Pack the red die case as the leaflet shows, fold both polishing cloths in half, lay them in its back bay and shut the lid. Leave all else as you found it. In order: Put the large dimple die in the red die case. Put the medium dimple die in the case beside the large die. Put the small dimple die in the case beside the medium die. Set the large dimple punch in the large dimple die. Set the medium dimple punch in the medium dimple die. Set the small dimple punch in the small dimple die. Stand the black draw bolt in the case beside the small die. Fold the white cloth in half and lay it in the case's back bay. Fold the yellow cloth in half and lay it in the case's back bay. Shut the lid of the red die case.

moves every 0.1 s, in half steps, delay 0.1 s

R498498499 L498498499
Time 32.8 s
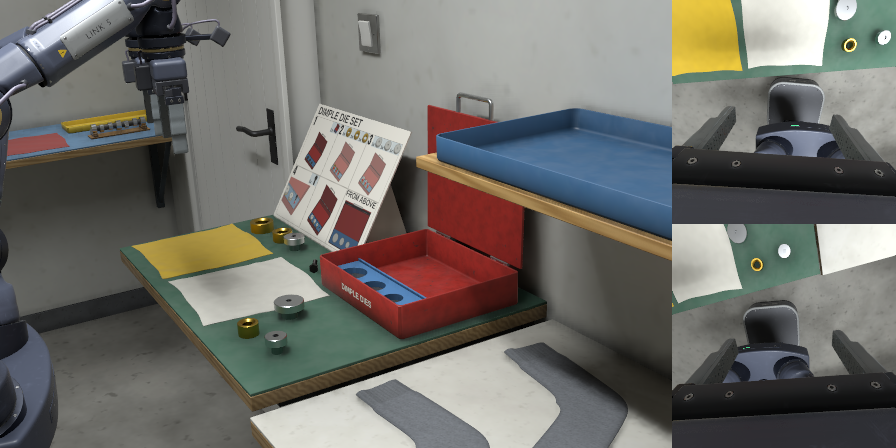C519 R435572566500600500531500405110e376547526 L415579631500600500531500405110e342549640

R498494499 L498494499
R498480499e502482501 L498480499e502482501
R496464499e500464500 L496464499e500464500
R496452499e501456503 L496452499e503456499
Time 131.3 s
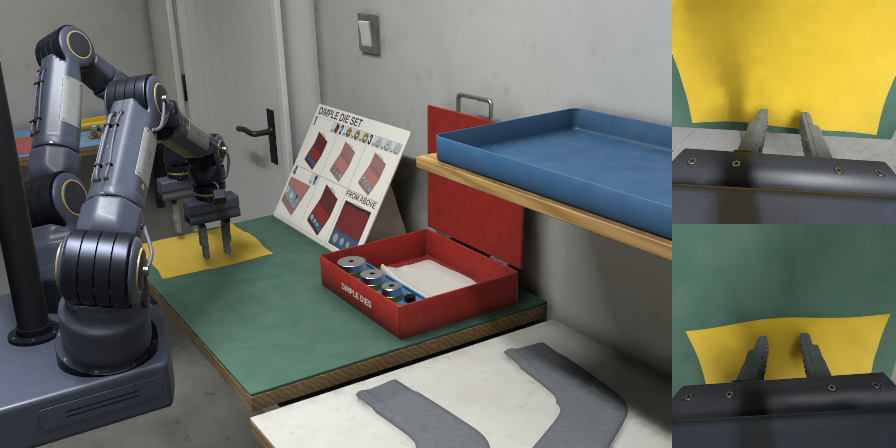C519 R427662681500600500411500455036e411565614 L404662727500600500411500455036e360549690

R500518496 L498518495
R499516497 L497516496
R499508497 L499508497
hold
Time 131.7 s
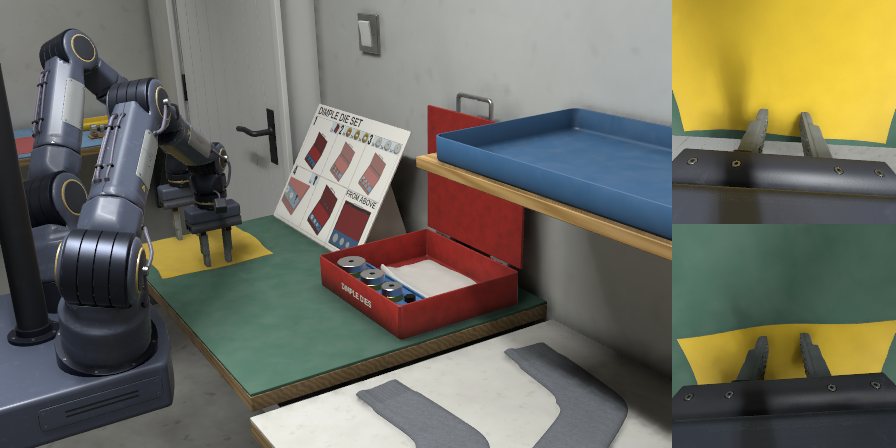C519 R427666681500600500411500455036e411566615 L404666727500600500411500455036e361551692

hold
R499506497500500500492 L499504497498500499492
hold
hold
R499506497500500500492
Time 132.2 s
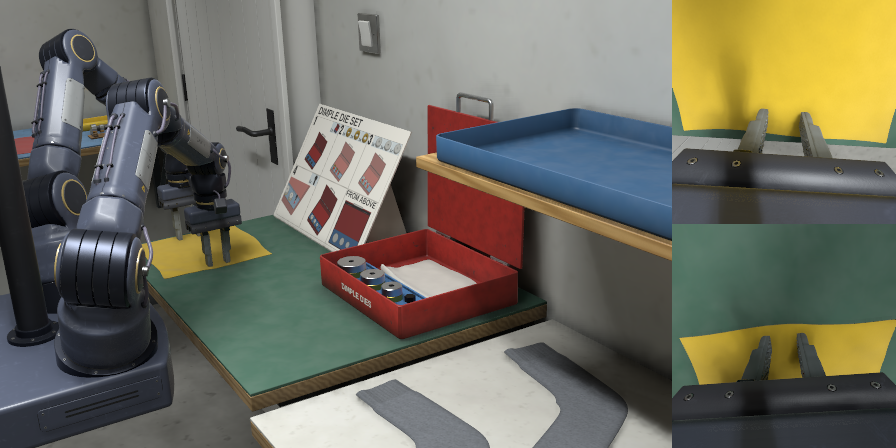C519 R427666681500600500411500455029e411566615 L404666727500600500411500455036e361552692

hold
R497506496500502500492 L499504497500500500492
hold
R499506497500500500494 L497504496499500502492
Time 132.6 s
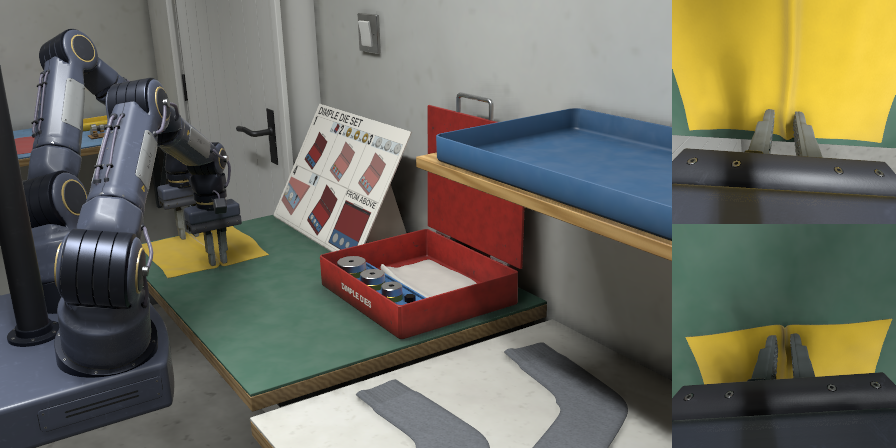C519 R427666681500600500410500456015e411566615 L404666727500600500411500455022e361552692

hold
R499506497500500500497 L499504497500500500494
hold
R501506498500500500497 L497504496500500500497
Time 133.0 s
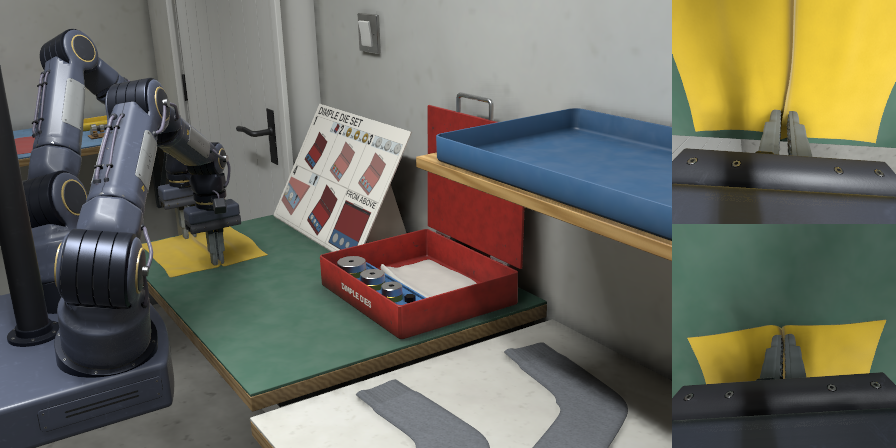C519 R427666681500600500410500456003e411567615 L404666727500600500411500455008e361552692

hold
L499504497498500499497
hold
hold
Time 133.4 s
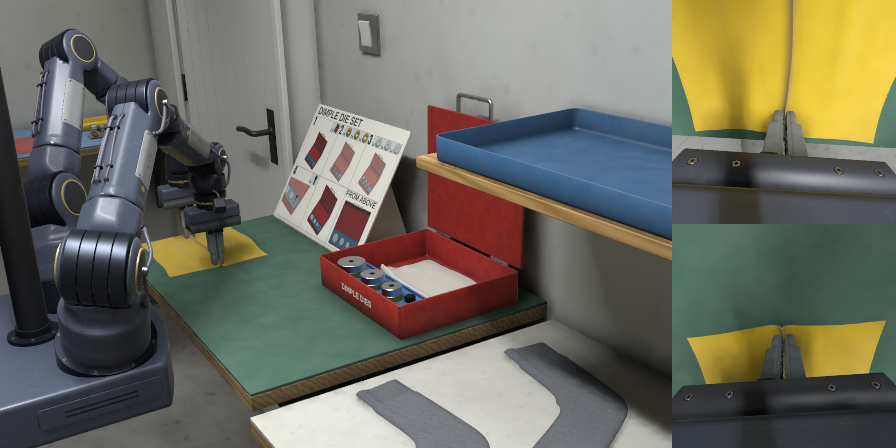C519 R427666681500600500410500456002e411567616 L404666727501600500411500455002e361552692

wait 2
R501484498 L499482497
R501458498 L499458497
R499430497 L499430497
R498414495 L499414497
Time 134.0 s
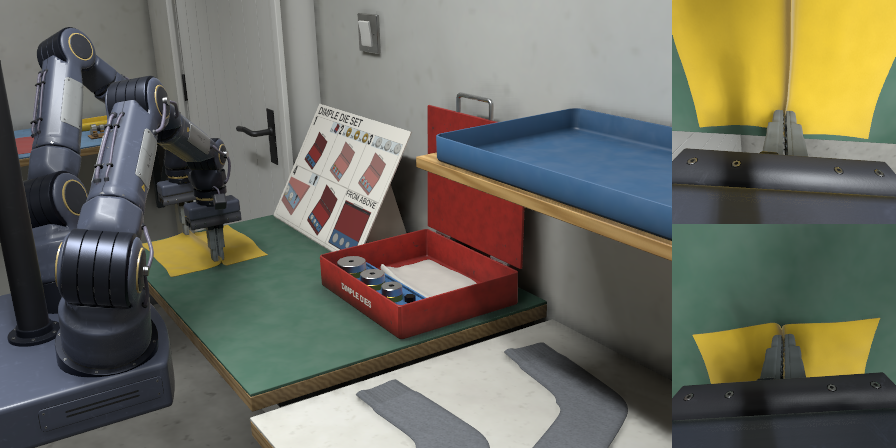C519 R427662681500600500410500456002e411565614 L404662727501600499411500455002e360550690

R498410495 L499410497
R500414496 L499414497
R504414493 L504414493
R510414485 L510414485
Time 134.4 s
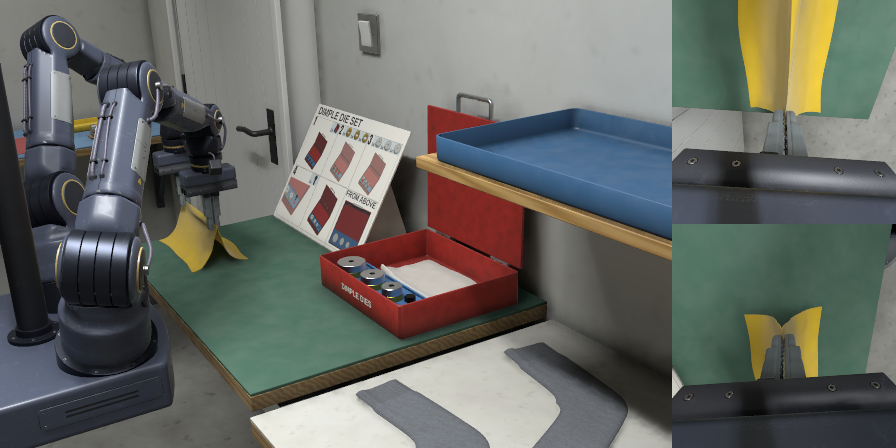C519 R427643681500600500410500456002e410557609 L404643727501600500411500455002e355543681

R526422468501500498500 L526420468503500499500
R541436452502500496500 L539434451
R556454432503500495500 L555454434502500496500
R566474422503498495500 L565474423501500494500
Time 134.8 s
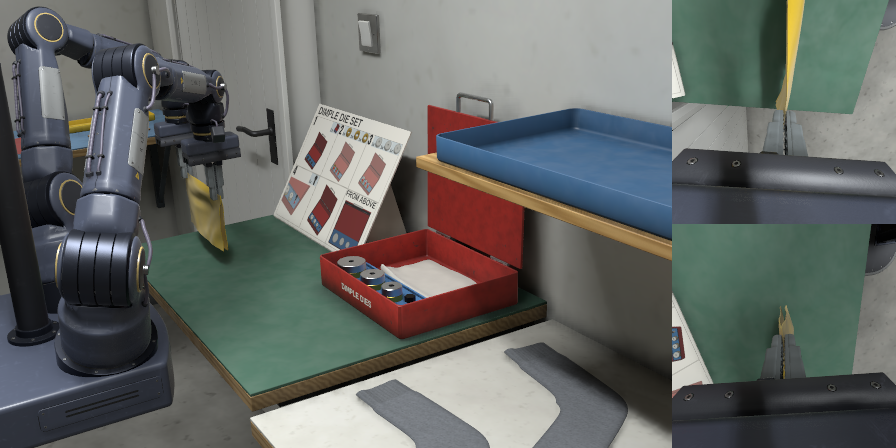C519 R433626675501600501410502456002e412549600 L410626721501600501411501455002e353538673

R571488417501498494500 L570486419504500493500
R574492415501500494500 L572492416504500493500
R572494414501500494500 L572494416503500495500
R572494416501500494500 L572494416503498495500
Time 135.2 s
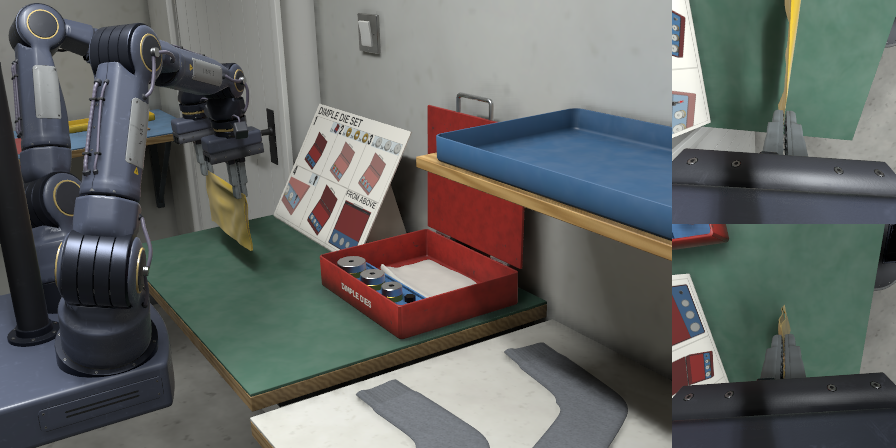C519 R448622657505600503411506455002e417540586 L425622704506600503411507455002e354537671

R574494415502500492500 L572492414501498494500
R572492414504500493500 L570492415502500492500
R572492414503500495500 L572492416504500493500
R572494416501498494500 L572494416503500495500
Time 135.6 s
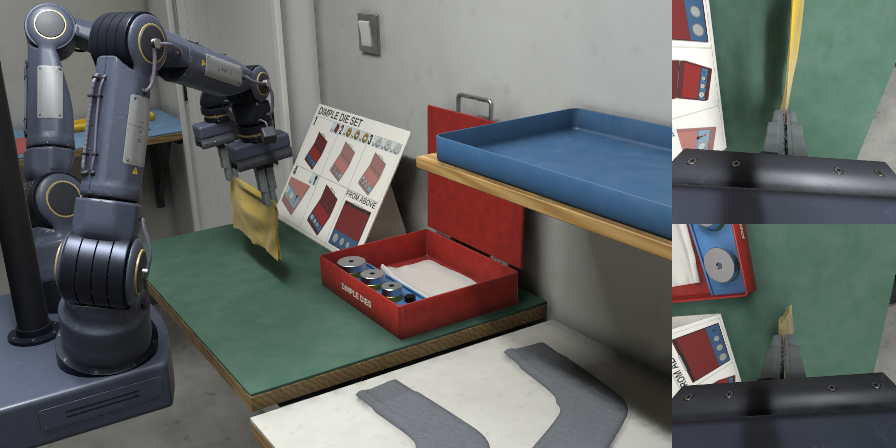C519 R464621639510599506411512455002e421534573 L441621686510599505412511455002e361538673

R572494418501498494500 L571494417503500495500
R572492416504500493500 L572494416504498493500e564514507
R572492414504500493500 L572492416504498493500
R571494417503500495500 L571492417504500493500
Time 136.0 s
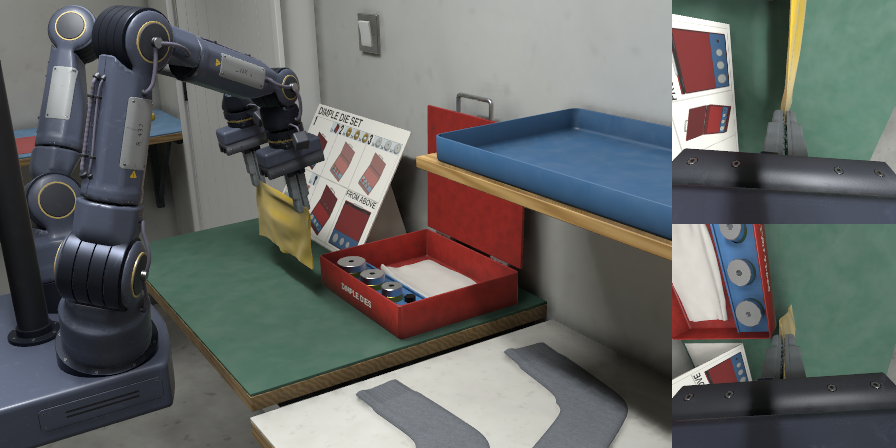C519 R481620621514599508412516455002e426532561 L457619667514599507412516454002e374540674

R572494416501500494500 L572494416504500493500
R570494419502500492500 L570494419503500495500
R574492424504500493500 L571494425502500492500
R580494429504500493500 L577494430503500490500
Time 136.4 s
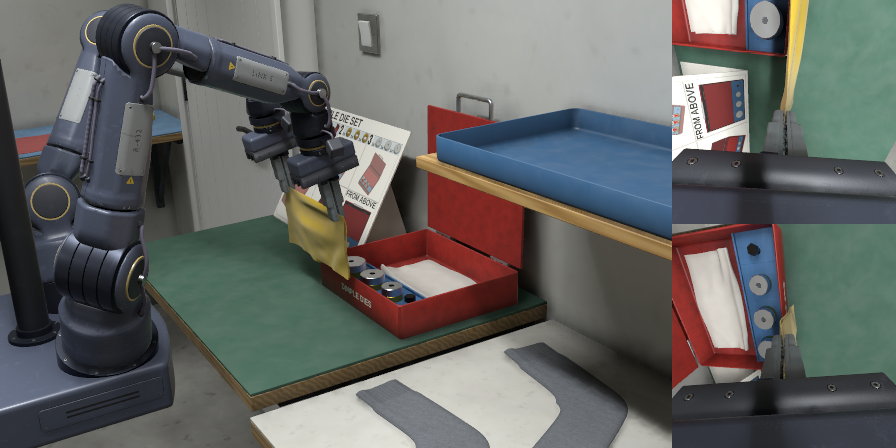C519 R497619603519598510413521455002e429532551 L473618649518598510413520455002e391543670

R588496449504500488500 L588496449506498489500
R597498470505500487500 L596498472507498488500
R603500498507498486500 L604502500507500486500
R602502522508500484500 L602504524508500484500
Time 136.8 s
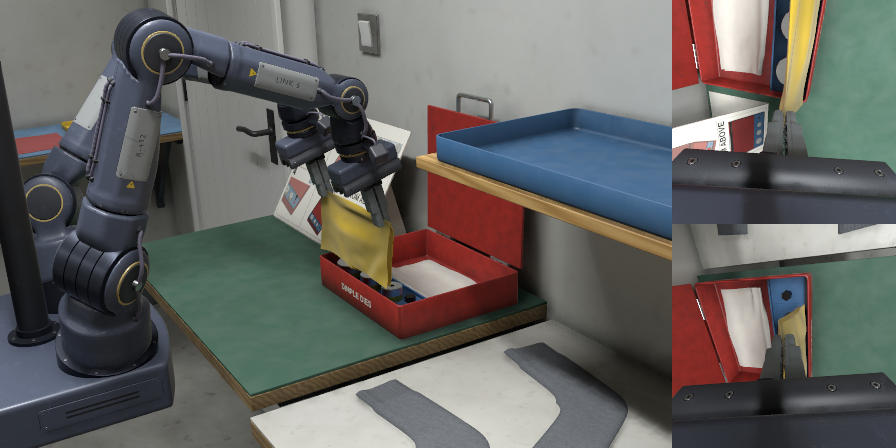C519 R517618591525596513415528456002e437534550 L492617637525596513415528455002e407549662

R598504541508500481500 L599504543509500482500
R594504549508500481500 L595504552509502482500
R592504553509500482500 L595506557509500482500
R590504552508500484500 L593506556509500482500
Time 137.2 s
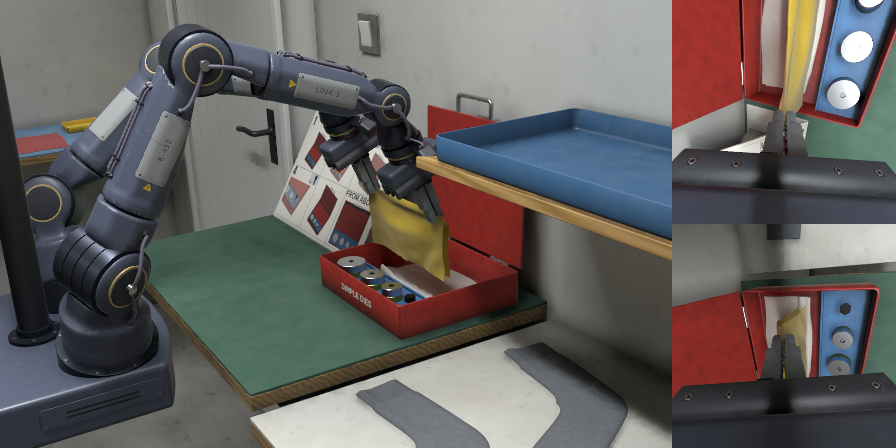C519 R539620599536591519419541457002e449541559 L515619644535592519419540457002e419558657

R590506552508500484500 L591506555508500484500
R585510549508500484500 L587508553508500484500
R569520541508500489500 L571520546507500488500
R546532529505500491500 L546534533505500491500
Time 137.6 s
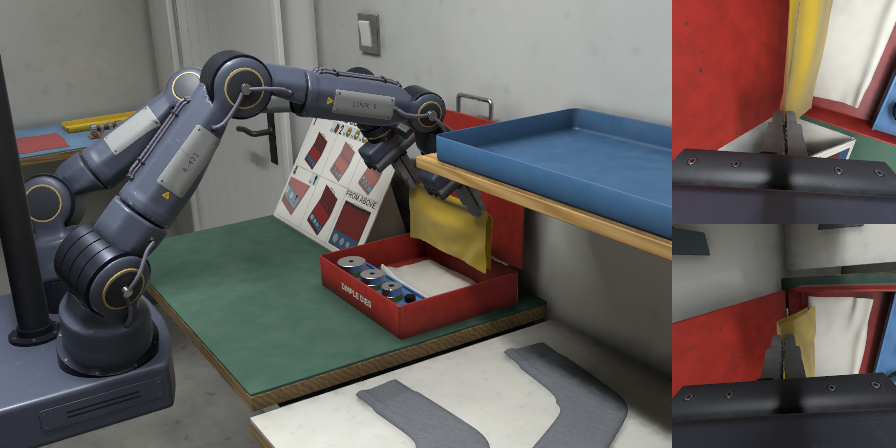C519 R560622609546586524424552460002e461552567 L535621655545586524424551459002e431572652

R518544514502500496500 L520546517
R498552504499500502500 L499554506500500500500
R480554494497500505500 L482554495497500505500e501516519
R471552487495500509500 L472552490495500509500
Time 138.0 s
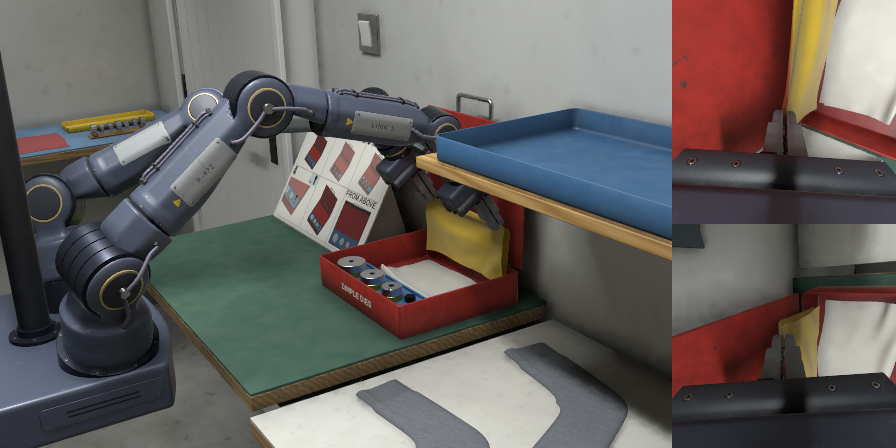C519 R566631613548584525426554460002e467560570 L542631659548584525426554460002e435580651

R465548484494500511500 L465548486494500511500
R464546483494500511500 L464546483493500512500
R464546483494500511500 L462546482493500512500
R466546482494500511500 L464546483494500511500
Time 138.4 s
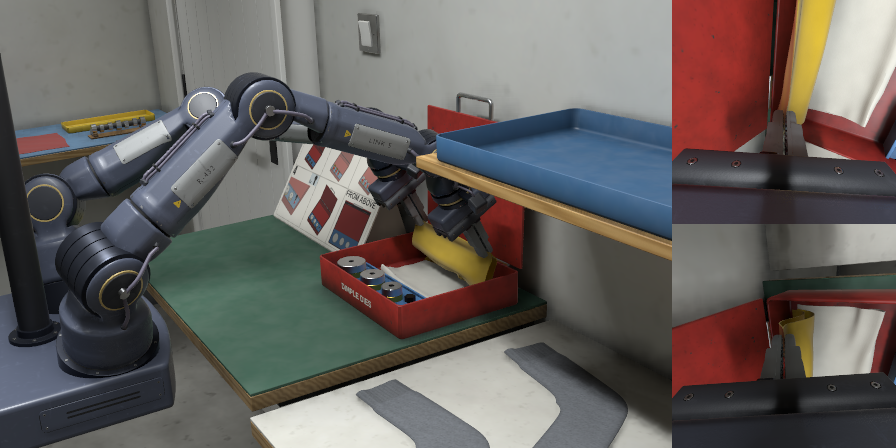C519 R559643610541588522422547459002e467560570 L535642656541589522422547458002e434580655

R465546481493500512500 L464546483494500511500
R464544483493500512500 L464544483493500512500
R464540483494500511500 L464540483494500511500
R465534481495500509500 L464534483495500509500
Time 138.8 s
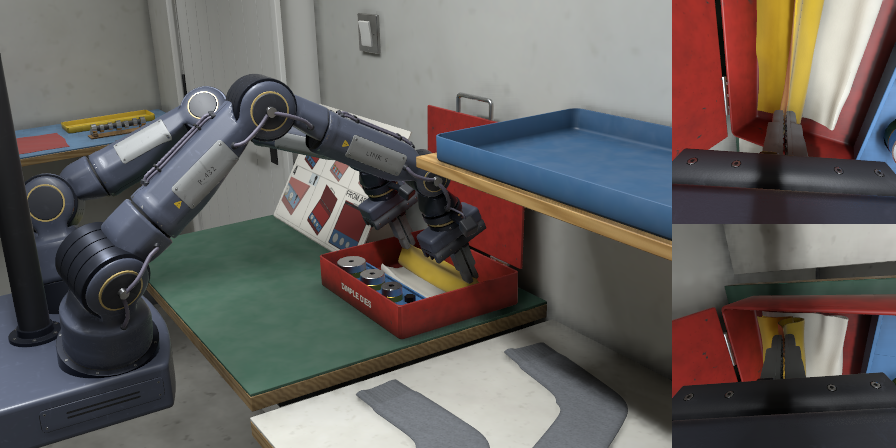C519 R552653606533593518418538457002e468561571 L528653652533593518418538456002e433580658

R463526480496500507500 L462528482496500507500
R464520483495500504500 L464520483495500506500
R467516485495500504500 L465518484497500505500
R472512485497500505500 L471514487497500505500
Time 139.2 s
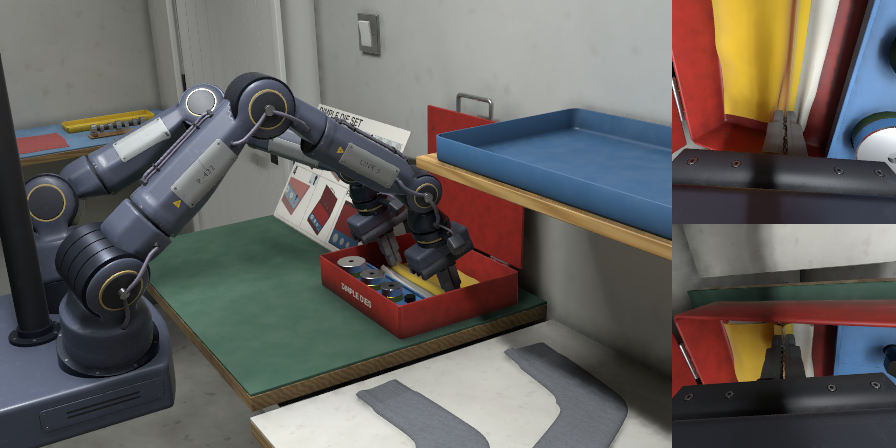C519 R544660602528595515416532456002e467560570 L520659648528595515416531455002e432579660

R482506491 L482506491
hold
hold
hold
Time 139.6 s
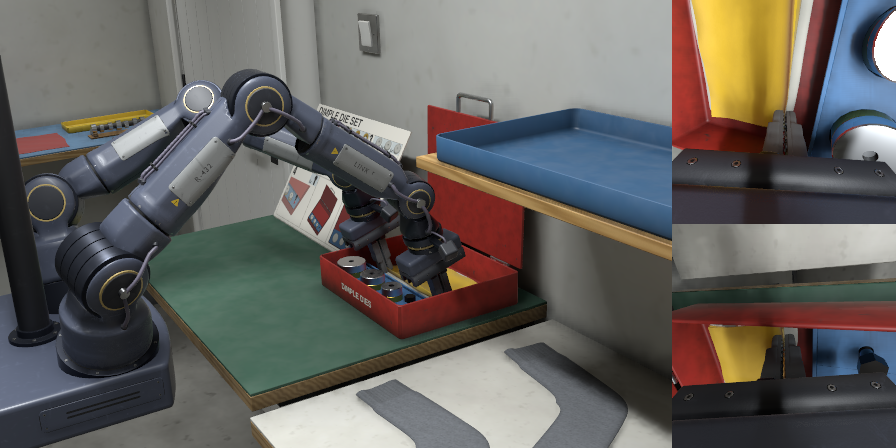C519 R541662600526596514416529455002e466559570 L517661646526596513416529455002e431577660

hold
hold
R496498503 L495500502
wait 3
R498500499500500500513 L498498499500500500513
hold
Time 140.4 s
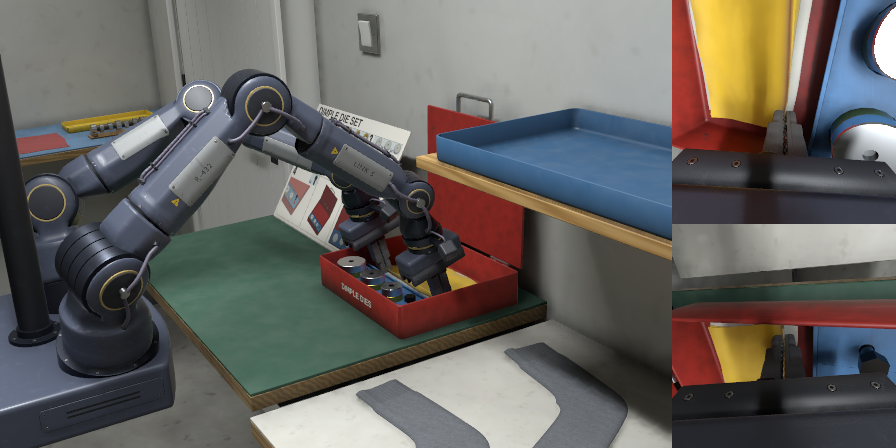C519 R541662600526596514416529455002e466559570 L516662646526596513416529455002e431577660

hold
L497498501
hold
hold
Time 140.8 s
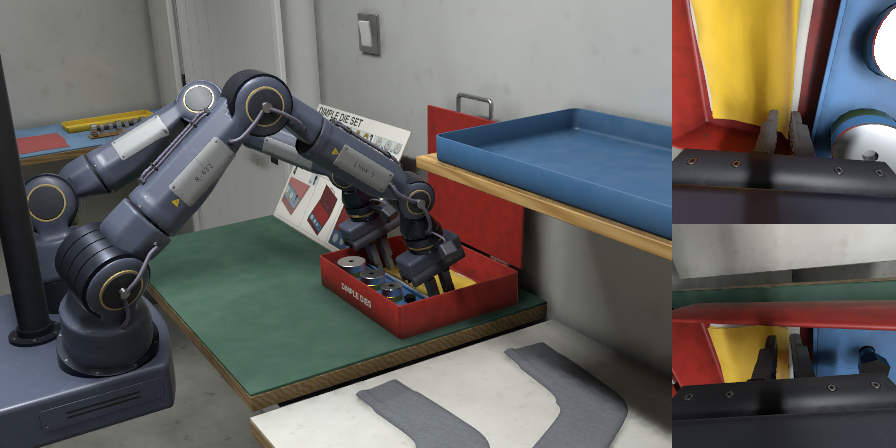C519 R541662600526596514416529455015e466559570 L516662646526596513416529455015e431577660

hold
hold
R490484497 L493486496
R485470494 L486470493
R481452492 L481448492
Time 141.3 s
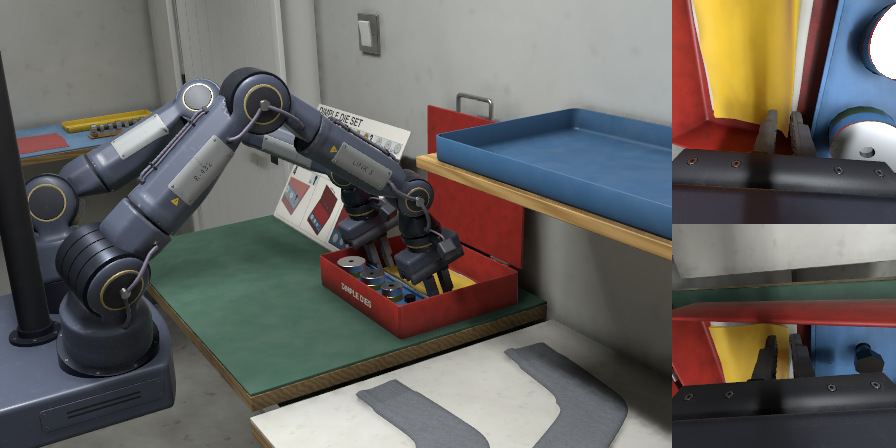C519 R540660600526596514416529455015e466558570 L516660645526596513416529455015e431577660

R481436492499500502500 L480434492e480470508
R479416489 L475414491498500504500
R476402490499500502509 L466404491497500505540
R478396500500500500500 L444412495497500505540
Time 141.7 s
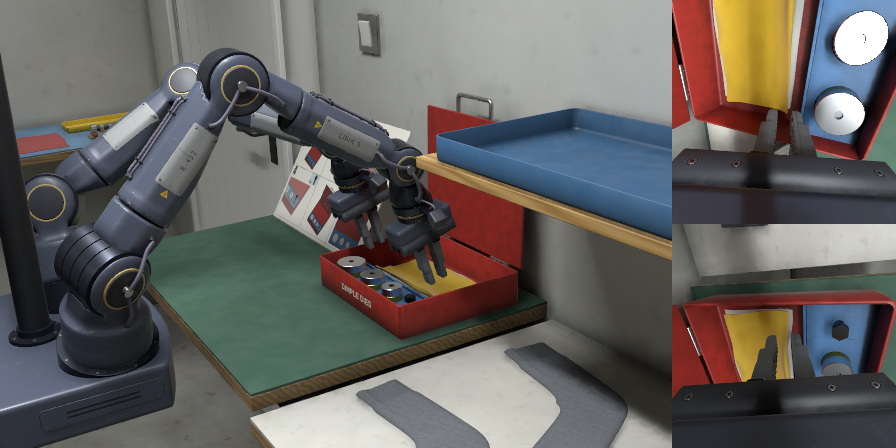C519 R536645597525596514415529455015e459550566 L511643643524596513415527455015e426569662

R485394512503500495500 L421430504496500507540
R491396529507500486500 L404454515494500511540
R500394543510500481500 L390472524493500512532
R504396552512500477500 L387484526494500511500
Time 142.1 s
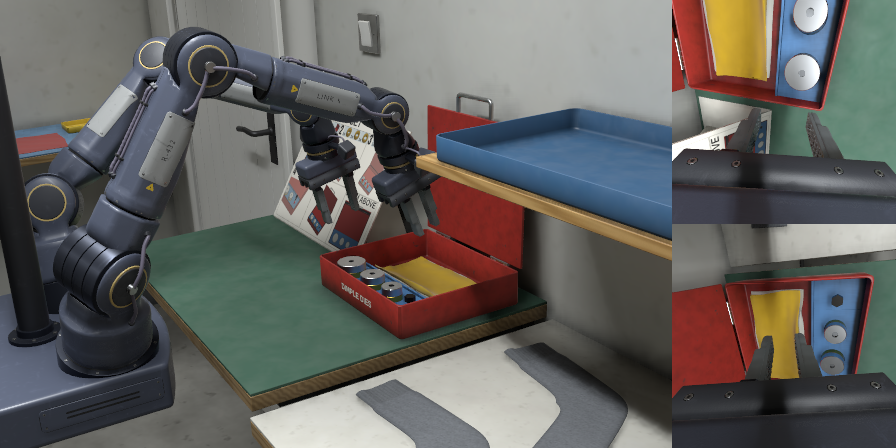C519 R533622602531593518418536456024e448541561 L493630645518598510414521454055e413556666

R506398553512500477500 L387488526494500511500
R505400550512500477500 L388488525494500511500
R505400550513500475500 L388488525494500511500
R507400551513500475500 L388488525494500511500
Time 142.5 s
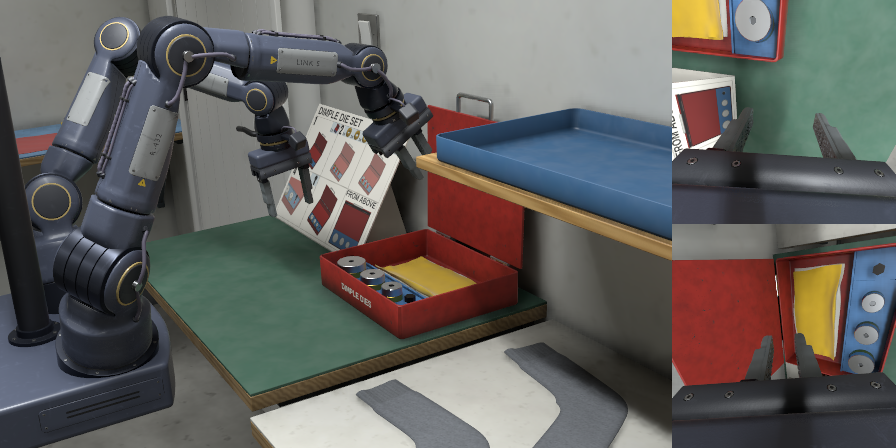C519 R535599613547584526426554461024e440537560 L468627651512599506412513453070e394546673

R511400553513502475500 L390486524493500512500
R519408553513500475500 L393486523493500512500
R533420553513500475500 L396488522494500511500
R549438553512500477500 L416490517496500507500
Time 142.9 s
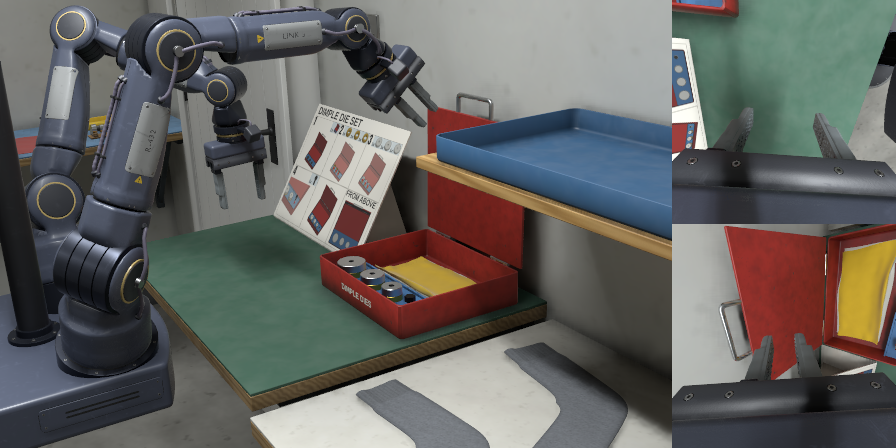C519 R539578625562571533437570467024e436536562 L445624656504600501412504453070e374539674

R560456550511500479500 L442494512497500505500
R556476536509500482500 L472498506
R542490522507500488500 L490498502
R522494509504500493500 L496498498501500503500
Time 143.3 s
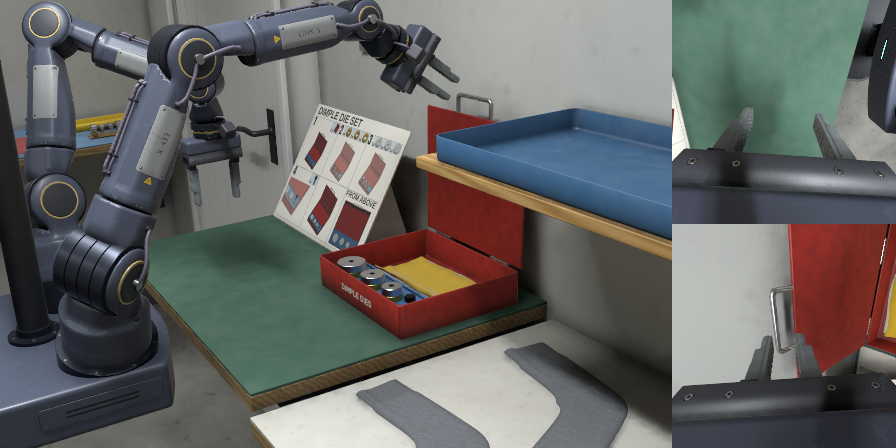C519 R551570635571559538448581473024e442540570 L434623658501600499412501453070e362536670

R505496503
L498498499500500500500
hold
hold
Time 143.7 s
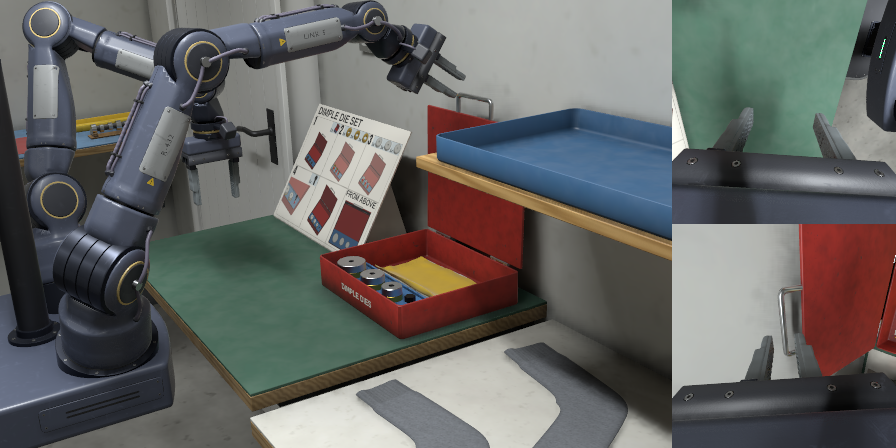C519 R553570636572557539449582473024e444542572 L434623658500600500412500453070e362536670

hold
R497500496 L499500497
L501500498
hold
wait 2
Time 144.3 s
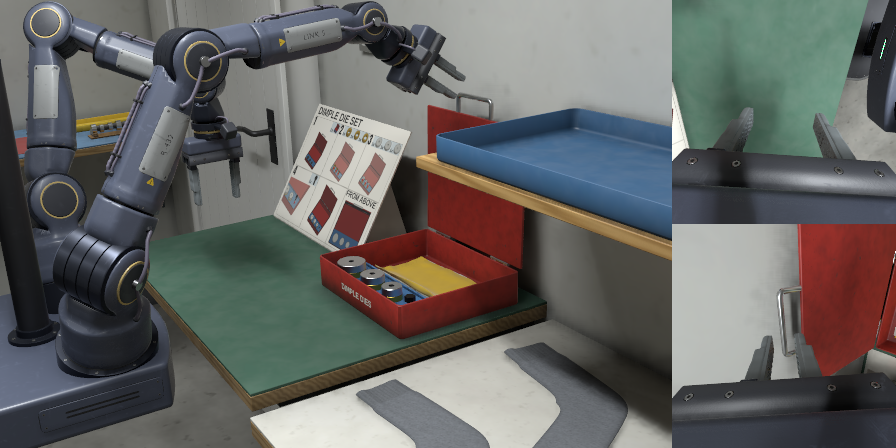C519 R552570636572557539449582473024e444542571 L434623658500600500412500453070e362536670

R513508505
R529518513
R535526519
R532524517
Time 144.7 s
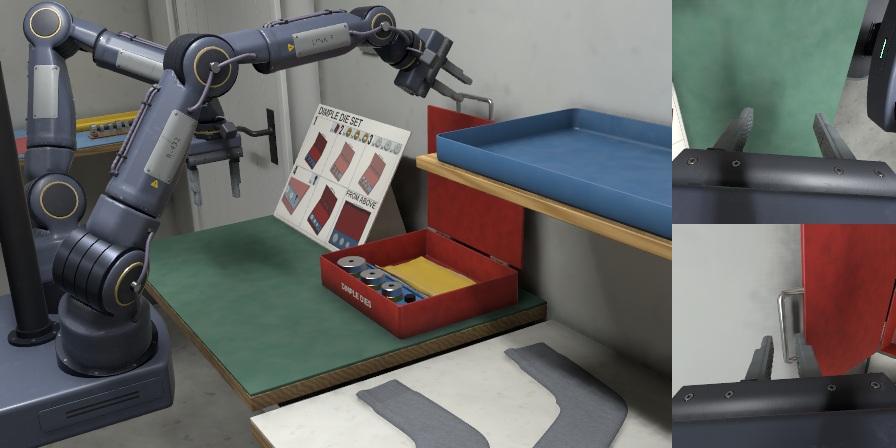C519 R557573638572557538449582473024e447544574 L434623658500600500412500453070e362536670

R527518514
R519514510
R512508504
hold
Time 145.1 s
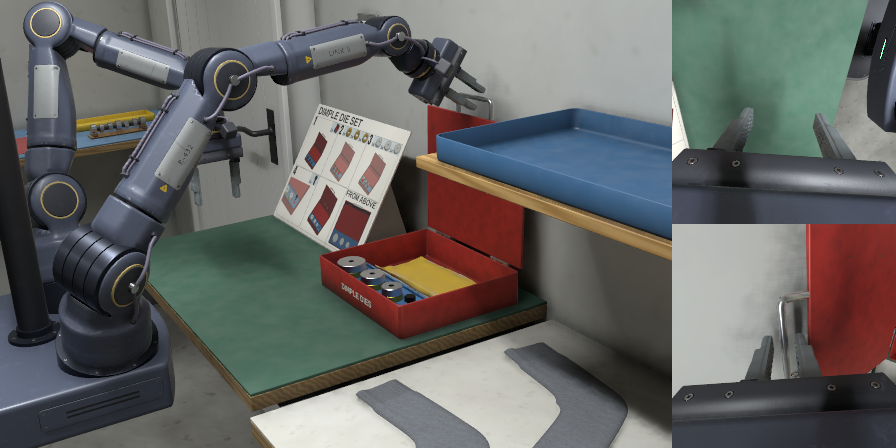C519 R563578641572558538449582473024e453550578 L434623658500600500412500453070e362536670

hold
R496498498500500500492
hold
hold
hold
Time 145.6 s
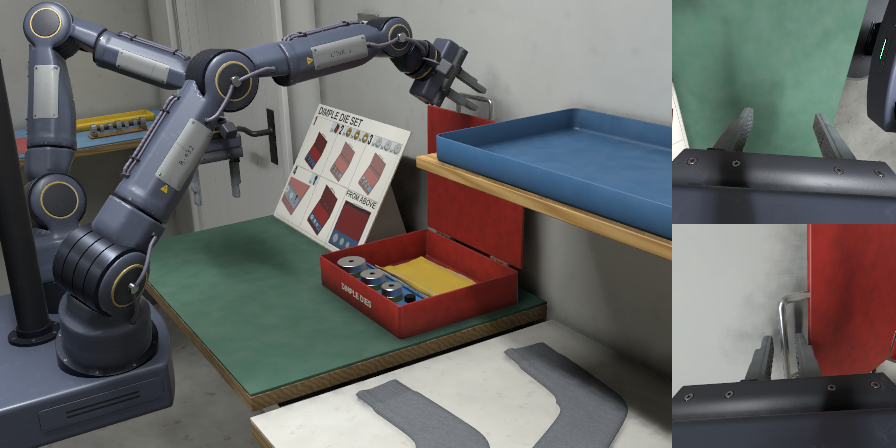C519 R563578641572557538449582473024e453551578 L434623658500600500412500453070e362536670

hold
R498498499500500500493
hold
R498496499501500498497
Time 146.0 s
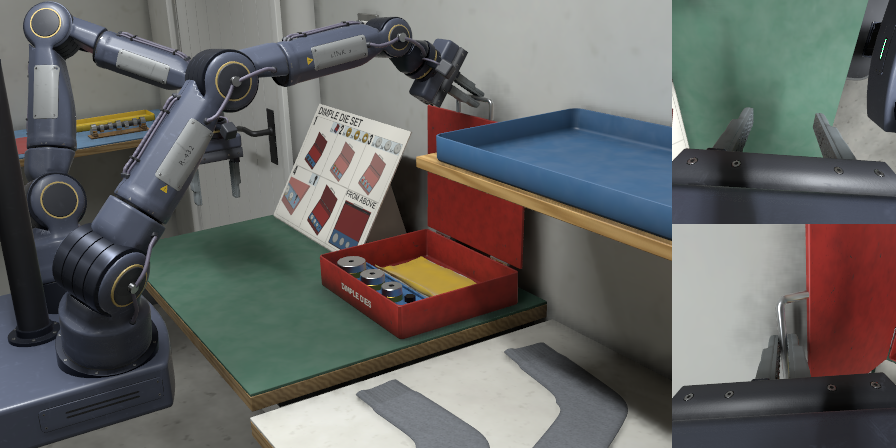C519 R563578641572558538449582473009e453551578 L434623658500600500412500453070e362536670

hold
R499496497500500500497
R498496499500500500497
R498496499499500497497
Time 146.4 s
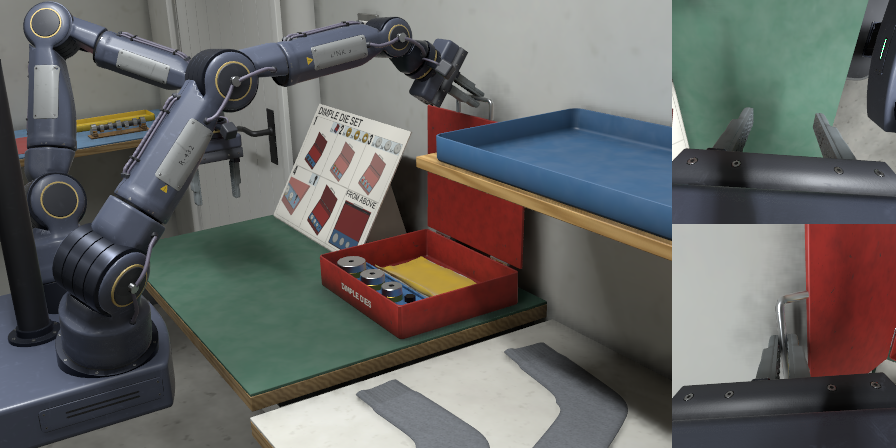C519 R563578641572558538449582474009e453551578 L434623658500600500412500453070e362536670

R498496499499500497497
R498496499500498500497
R498496499500498500497
hold
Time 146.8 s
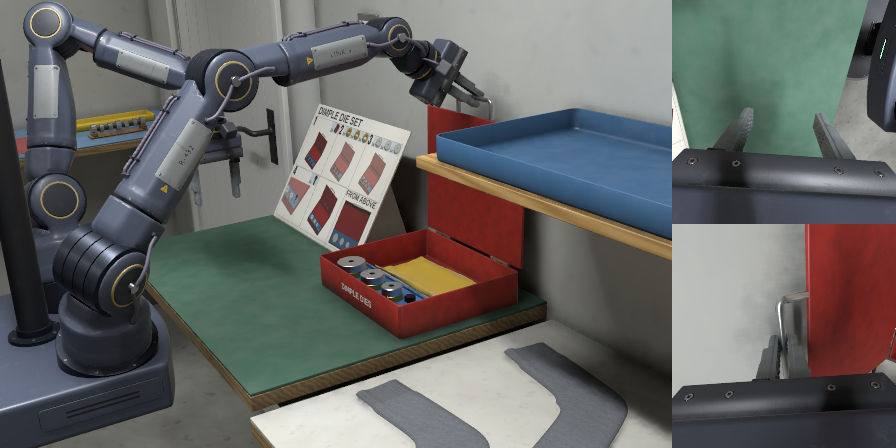C519 R563578641572558538449582473009e453551578 L434623658500600500412500453070e362536670

R496496498
R479496489499500497497
R456498477499500497497
R429502463
R411508453
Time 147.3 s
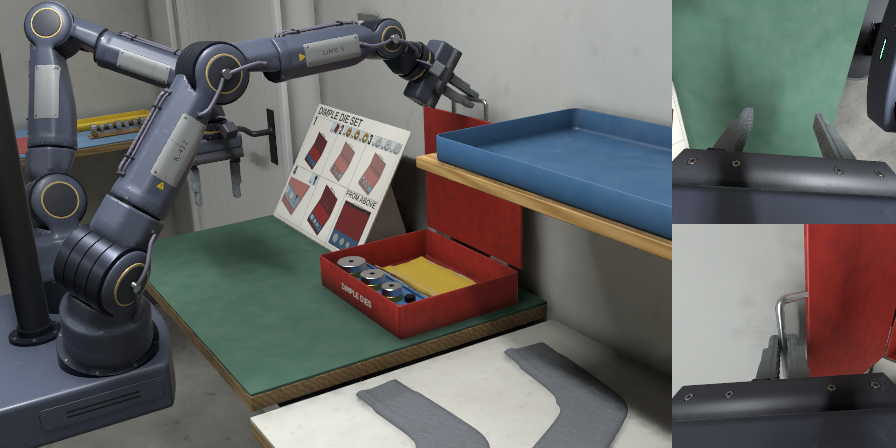C519 R558578639573557538450582474009e448546575 L434623658500600500412500453070e362536670

R403520449
R402528446
R405540448
R411548451
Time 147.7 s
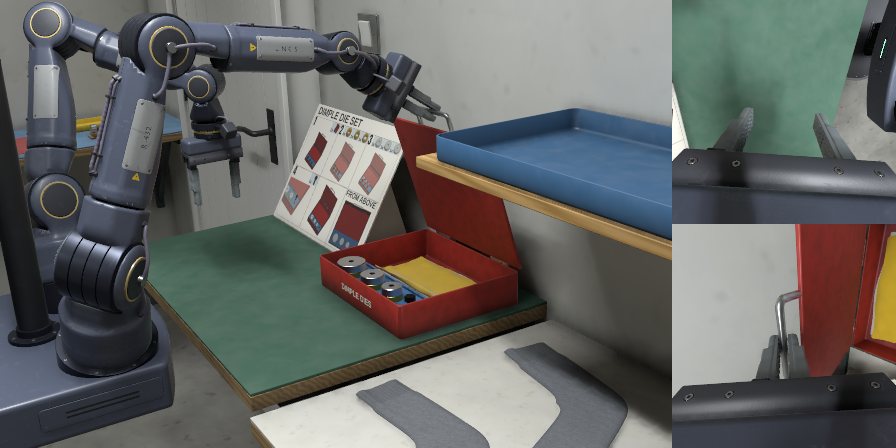C519 R539581629573556539450583474009e431534564 L434623658500600500412500453070e362536670

R414556453
R421562456
R423574457
R430578461
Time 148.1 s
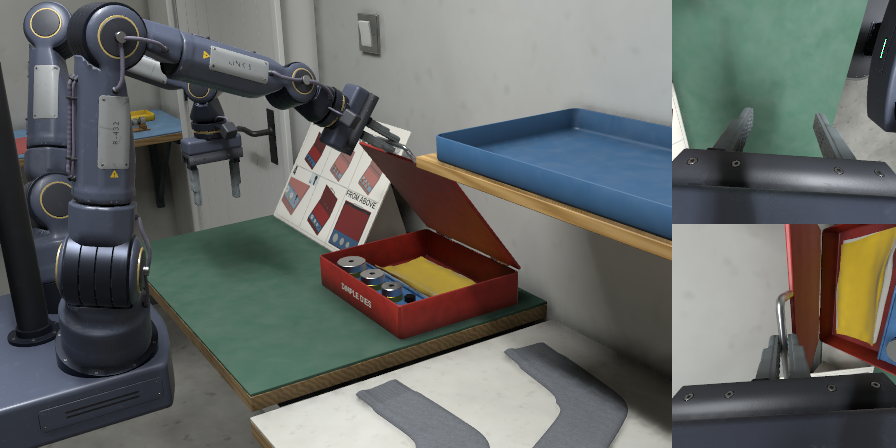C519 R519593619573556539450583474009e416529556 L434623658500600500412500453070e362537670

R439584466
R444590468
R453592473
R458598476e495520579
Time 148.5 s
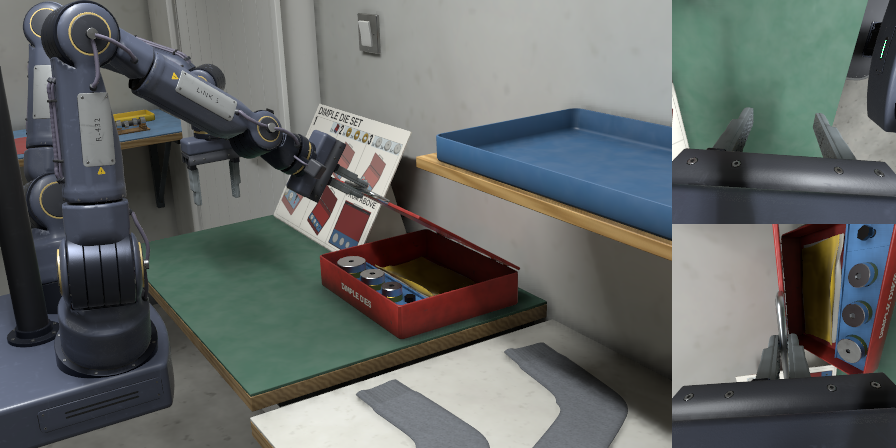C519 R505611611573557539450582474009e407530561 L434623658500600500412500453070e362537670

R467592481e509528586
R474586484e521532585
R483572489e525534577
R489558492e524534562
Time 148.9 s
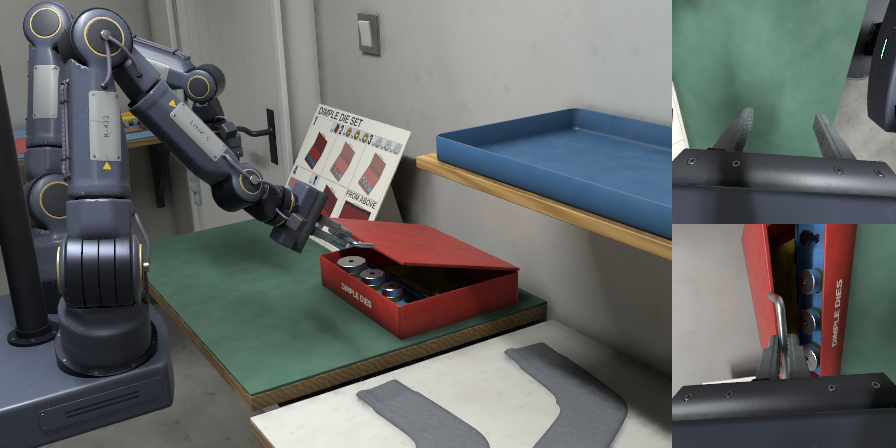C519 R497632607573557539450582474009e409535579 L434623658500600500412500453070e362536670

R492550494e525534556
R494550495e527538555
R496544495e524536549
R497540496e522534541
